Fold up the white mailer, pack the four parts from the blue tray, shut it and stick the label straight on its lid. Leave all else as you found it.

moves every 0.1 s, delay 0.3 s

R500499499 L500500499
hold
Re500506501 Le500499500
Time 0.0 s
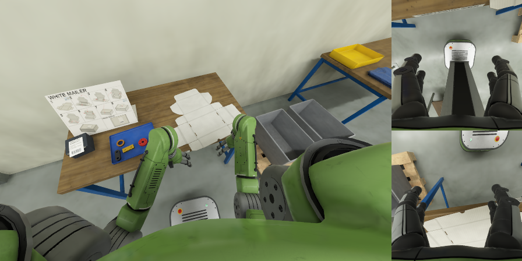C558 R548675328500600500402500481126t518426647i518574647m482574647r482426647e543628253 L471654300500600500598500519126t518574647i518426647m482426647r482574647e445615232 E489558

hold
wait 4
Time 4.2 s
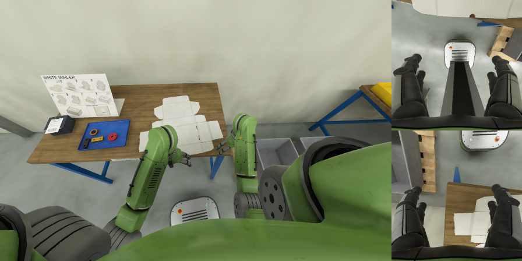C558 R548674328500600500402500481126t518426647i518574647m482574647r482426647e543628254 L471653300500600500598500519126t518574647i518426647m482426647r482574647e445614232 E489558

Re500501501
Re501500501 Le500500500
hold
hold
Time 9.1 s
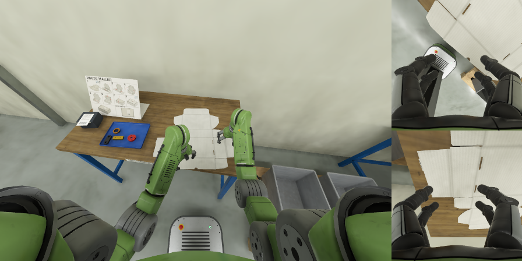C552 R544671369496598522400496500071t518452647i518539646m482539646r482461646e546629282 L481661328502600510574492567070t518548647i518462646m482462646r482538646e452626256 E500552

R482513544508500501500r500494500 L496504522503481497500
R482514545508500502500t500499500 L496504522503481497500
R482514545507500502500 L497504522503482497500
R482514545507500501500 L496505522502482497500
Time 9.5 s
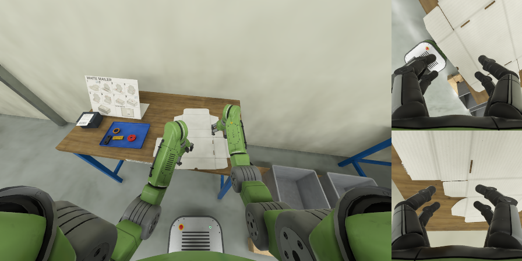C552 R538675385495596528400495499075t518453646i518545647m482545647r482455646e544626291 L480663336503599512556488582079t518548647i518453647m482453647r482547647e454628260 E500552

R483513542507500501500 L497505522502482496500
R489508526506500501500 L496505522503481496500
L496504521503481496500
L496504520502481496500
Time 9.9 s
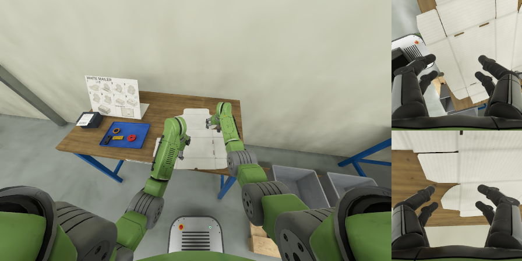C552 R530681404493593536400494499079t518452646i518547646m482547646r482452647e541618304 L478665346503599516531484594079t518548647i518453647m482453647r482547647e455630266 E500552

R501498498 L497504520502482496500
L497505521503482495500
L496506523503482495500
L496506523502481495500
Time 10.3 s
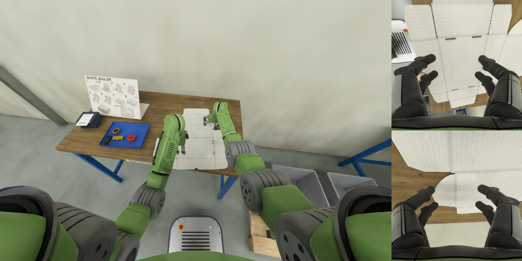C552 R528683411493591541400493498079t518452646i518547646m482547646r482452647e540613309 L477668356504598520501480598079t518548647i518453647m482453647r482547647e456631273 E500552

L496505522502481495500
L496505521502482495500
L497505521503482495500
L497505522503482494500
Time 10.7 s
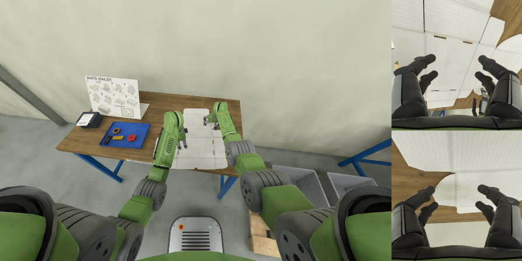C552 R528683412493591541400493498079t518452646i518547646m482547646r482452647e540613310 L476670365505597523477479595079t518548647i518453647m482453647r482547647e456631278 E500552

L496506522502482494500
L496505522502482494500
L496506522502482494500
L496506521502482494500
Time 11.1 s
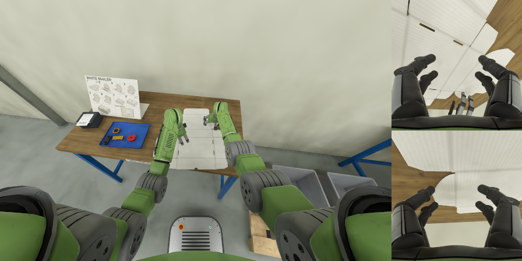C552 R528683411493591541400493498079t518452646i518547646m482547646r482452647e540613309 L474673374505596527452479585079t518548647i518453647m482453647r482547647e456630284 E500552

L496505521502482494500
L497505521502482494500
L496505522502482493500
L496506522502482493500
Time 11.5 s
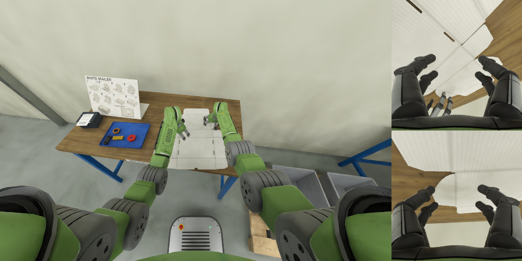C552 R528684411493591541400493498079t518452646i518547646m482547646r482452647e540613309 L473676384506595530430483570079t518548647i518453647m482453647r482547647e456628290 E500552

L496506522502482493500
L497506521502483493500
L496505521502483493500
L496505521502482493500
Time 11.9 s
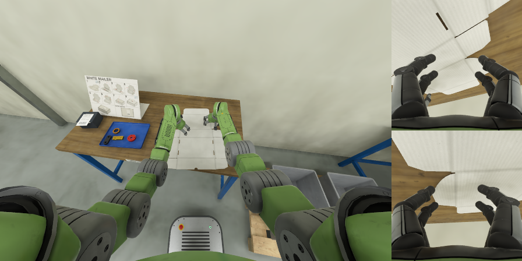C552 R528683411493591541400493498079t518452646i518547646m482547646r482452647e540613309 L471678394507594533414489549079t518548647i518453647m482453647r482547647e456625296 E500552

L496505522502482492500
L497505522502483492500
L497505520502484493500
L498503512502490495500
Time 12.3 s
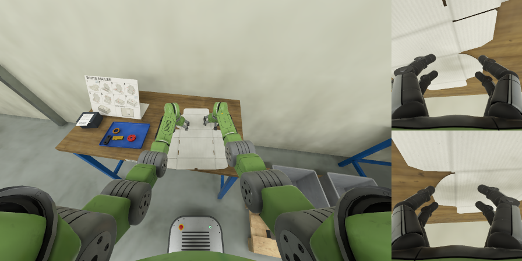C552 R528683411493591541400493498079t518452646i518547646m482547646r482452647e540613309 L470681403507593537403498526079t518548647i518453647m482453647r482547647e455620303 E500552

L499500503501496498500
hold
R500498497
hold
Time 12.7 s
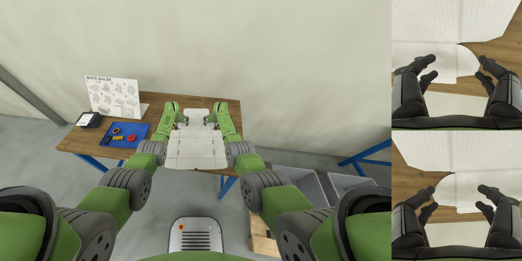C552 R528684411493591541400493498079t518452646i518547646m482547646r482452647e540613309 L469683412508591540400507505079t518548647i518453647m482453647r482547647e455613310 E500552

hold
R500499497 L500498498
R500498496 L500498497
hold
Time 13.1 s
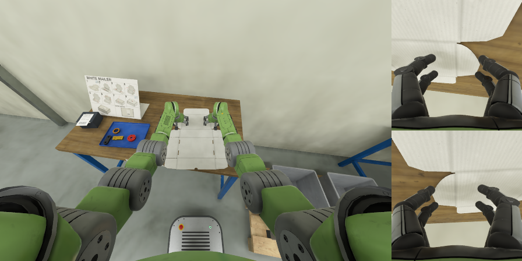C552 R528683411493591541400493498079t518452646i518547646m482547646r482452647e540613309 L469683412508591540400507504079t518548647i518453647m482453647r482547647e455613310 E500552

L500498497
hold
hold
hold
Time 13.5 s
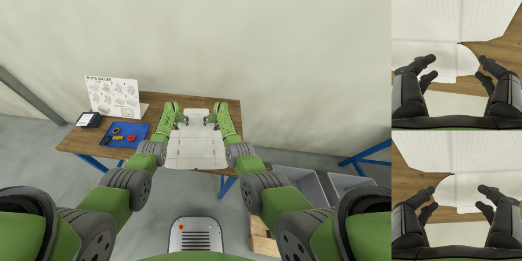C552 R528683410493591541400493498079t518452646i518547646m482547646r482452647e540614308 L469683411508591540400507504079t518548647i518453647m482453647r482547647e455614309 E500552

R501498499e500498504 L499498498e500503501
Re500503503 Le500508501
R500498498e500509502 Le500512501
Re500513501 Le500513501
Re500514502 Le500514501
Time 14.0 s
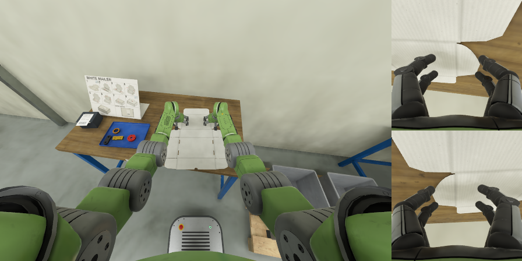C552 R528683411493591541400493498079t518452646i518547646m482547646r482452647e540614308 L469682411508591540400507504079t518548647i518453647m482453647r482547647e455614309 E500552

Re500513502 Le500513502
Re500511503 Le500512502
R500499498e500511503 Le501511503
R500500498e500511503 L500499498e501510503
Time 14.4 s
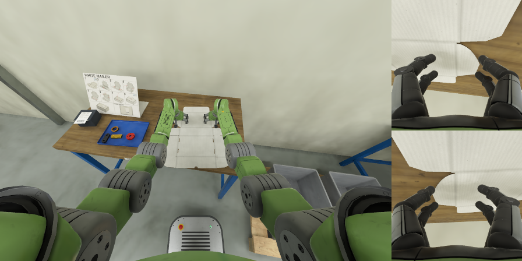C552 R528676411493591541400493498079t518452646i518547646m482547646r482452647e540615307 L469676411508591540400507504079t518548647i518453647m482453647r482547647e455616309 E500552

Re499509504 Le501509503
Re499507504 L500500498e501508503
Re500504504 L500500499e501505504
Le500500503
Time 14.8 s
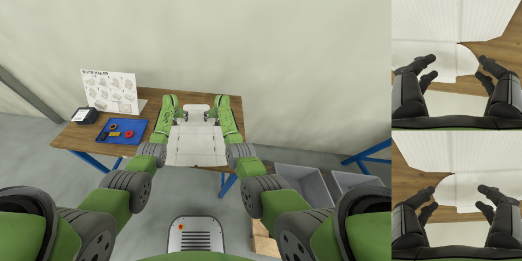C552 R528671410493591541400493498079t518452646i518547646m482547646r482452647e540614307 L469670411508591540400507504079t518548647i518453647m482453647r482547647e455615308 E500552

hold
L500499498
hold
R500500499 L500500498
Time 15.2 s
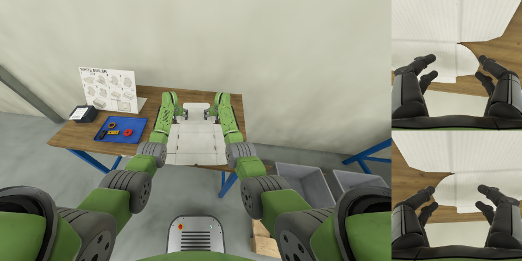C552 R528667411493591541400493498079t518452646i518547646m482547646r482452647e540613307 L469667411508591540400507504079t518548647i518453647m482453647r482547647e455614309 E500552

R501509500 L500510499
R501520501499499500500 L500520500
R501522500 L500522501
R501516499 L500516500
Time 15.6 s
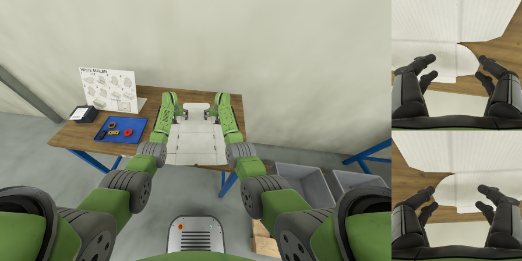C552 R528668411493591541400493498079t518452646i518547646m482547646r482452647e540613308 L469667411508591540400507504079t518548647i518453647m482453647r482547647e455614309 E500552

R500508494 L500508494
R500503488 L500504487
R500503481 L500503481
R500502477 L500503477t501500500
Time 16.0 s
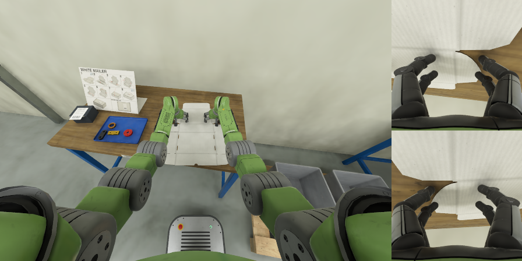C552 R528675411492591540400493497078t518452646i518547646m482547646r482452647e540612309 L469675412508591540400507504079t518548647i518453647m482453647r482547647e455614309 E500552

R499502482 L500503482
Lt501500499
hold
hold
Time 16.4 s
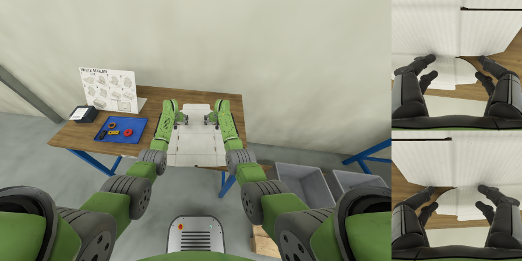C552 R528675405493591541400493497078t518452646i518547646m482547646r482452647e540618303 L469675406508591541400506505079t518548647i518453647m482453647r482547647e455620304 E500552

R500502498t501501501
B494500500
Lt501500501 B487500500
B484500500
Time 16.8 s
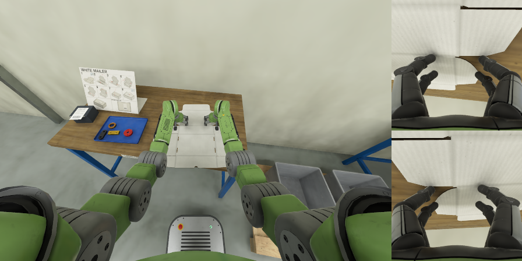C552 R528675404493591540400493497079t518452646i518547646m482547646r482452647e540620302 L469675405508591541400506505079t518548646i518453647m482453647r482547647e455622303 E500552

B490500500
hold
hold
Lt500499500
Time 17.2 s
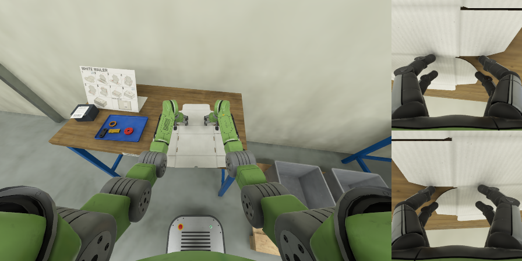C552 R528675404493591540400494497078t518452647i518547646m482547646r482452647e540620302 L469675405507591541400506505079t519548647i518453647m482453647r482547647e455622303 E500552

hold
Rt500500499 Lt500499501
hold
hold
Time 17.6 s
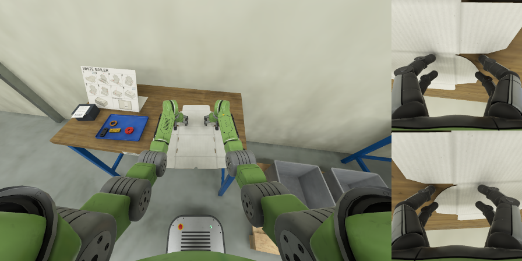C552 R528675405493591540400494498078t519453647i518547646m482547646r482452647e540619302 L469675405507591540400506504079t519548646i518453647m482453647r482547647e455621303 E500552

hold
R501481494501498499500 L506485494497500500500t500499500
R502466487501495497500t500503501i500497500m500497500r500503500 L513472486494500500500
R501467474502490495500t500508494i500491492m500491492r500509493 L520474472490500501500
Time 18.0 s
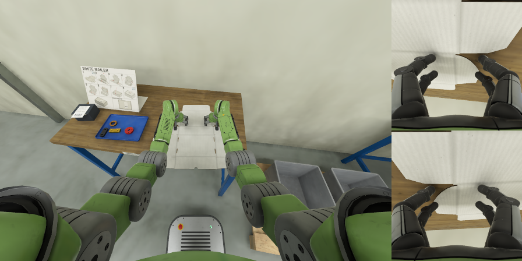C552 R528675405493591540400493497078t519453646i518547646m482547646r482452647e540620302 L469675405507591540400506504079t519548647i518453647m482453647r482547647e455622303 E500552

R499484459502485492500t500512489i500488487m500488487r500512488 L523492457485499502500t500501500
R498494451502483490500t500511486i500488486m500488486r500513486 L525501451483499503500
R498496451501483490500t500510493i500498501m500498501r500503500 L525503451482499503500
R497498452501483490500t500508500i500489500m500489500r500511500 L525505451482499503500
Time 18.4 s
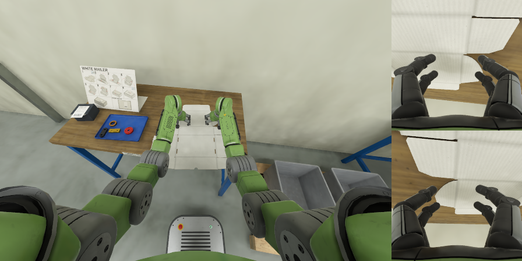C552 R528666396494591541401499488065t519459643i518540642m482540642r482459643e541622296 L474668396506595530400505503078t519547647i518453647m482453647r482547647e457621302 E500552

R497498453501483490500t500496503i500497496m500497496r500503496 L524505455483500503500
R497498453501483490500t500496498i500500493m500500493r500500493 L516503470488500502500
R497497453500483490500t500499495i500503496m500503496r500497495
R497498453500483489500t500504497i500498498m500498498r500502498 L501499497
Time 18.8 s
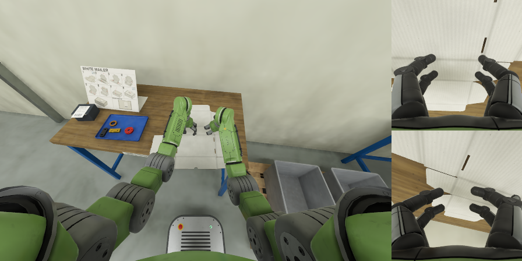C552 R527664378496590543407513465042t519471635i518529637m482529637r482471637e541631281 L484670377501600508400501501079t519548647i518453647m482453647r482547647e462621299 E500552

R496498454501483489500t500507499i500487495m500487495r500513495
R495500459501483490500t500498501i500499500m500499500r500501500
R493503464500483491500t500499499i500504501m500504501r500496501
R492505469500483491500
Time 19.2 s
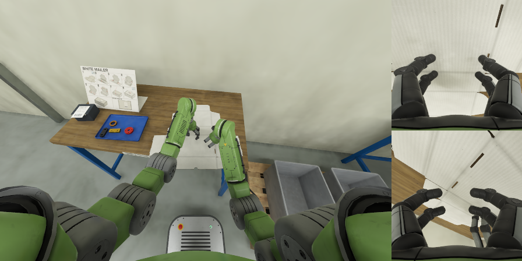C552 R526664360499590544421526444043t519470632i518529630m482529630r482471630e542635264 L487671372500600500400500501079t519548647i518453647m482453647r482547647e464621299 E500552

R491506473500483491500
R490507475501482491500
R490507475501482491500
R490507475501483491500
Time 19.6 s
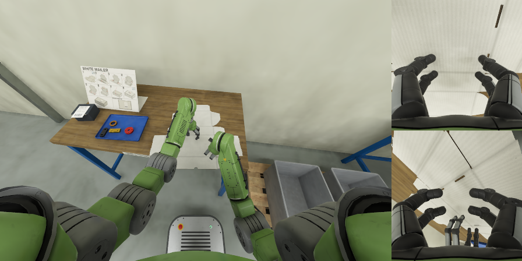C552 R524665346500589545441536428043t519470631i518529630m482529630r482471630e544637250 L487671372500600500400500501079t519548647i518453647m482453647r482547647e465621299 E500552

R490507476500483491500
R490508476500483491500
R490508476501483491500
R490508476501483492500
